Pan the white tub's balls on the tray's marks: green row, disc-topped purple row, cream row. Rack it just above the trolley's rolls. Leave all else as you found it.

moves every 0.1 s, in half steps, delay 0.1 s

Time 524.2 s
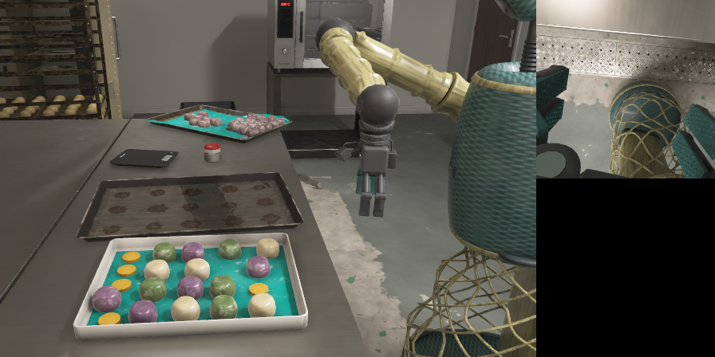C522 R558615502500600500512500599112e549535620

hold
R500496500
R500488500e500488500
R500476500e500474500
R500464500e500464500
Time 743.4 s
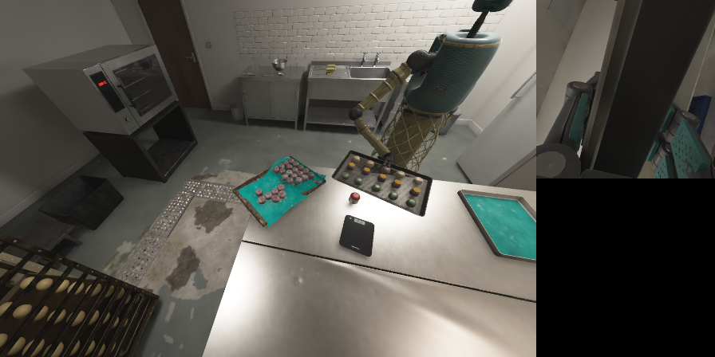C546 R710746502441479422488598483049e684703636

R500468500487500510500
R500472500
R499474498486500511500
R499480498486500511492
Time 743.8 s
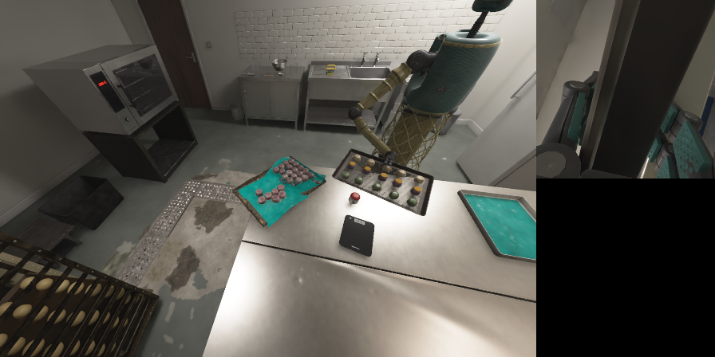C546 R710742502441479422488598483052e683702637

R499486498482500513500
hold
hold
hold
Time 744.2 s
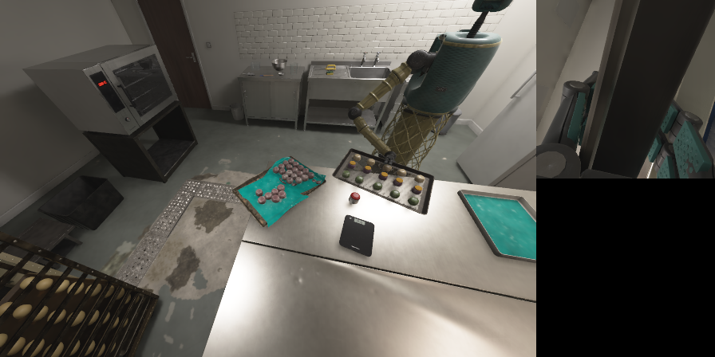C546 R710741502442476422486597481052e683701636

R500488500484500512500
R500488500481500514500
R502488499481502514500
R504486500486502511500
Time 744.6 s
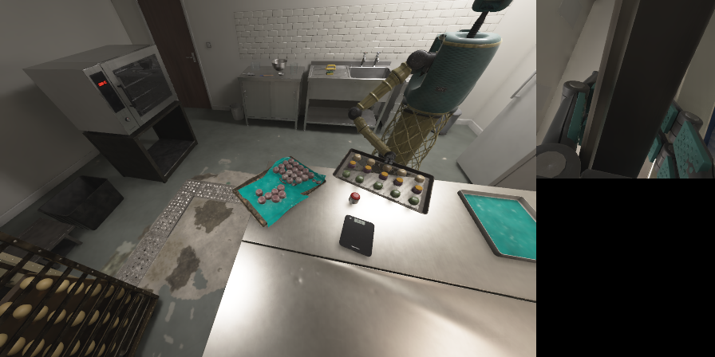C546 R710741502442473423484596478052e684702636

R512478500
R521472499485498509500
R525466499481498512500
R532464499482500513500
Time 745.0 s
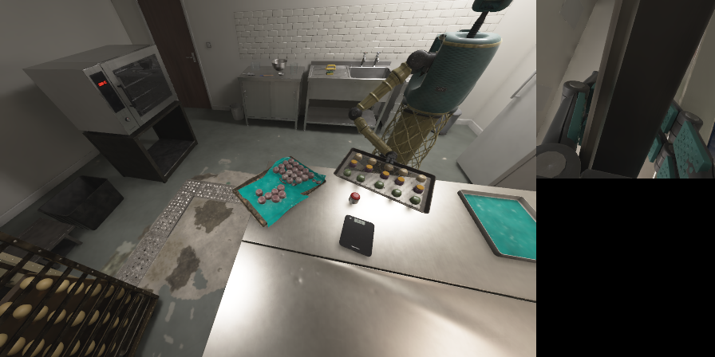C546 R713738502442473423484596478052e684702635

R538464498
R542466500
R542470500
R545474501
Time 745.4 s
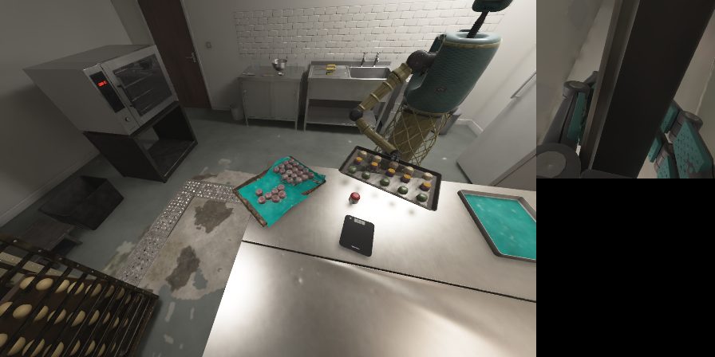C546 R721733502442472424483596477052e686704634

R548480499486498511500
R551482499
R553484498485496509500
R549486500
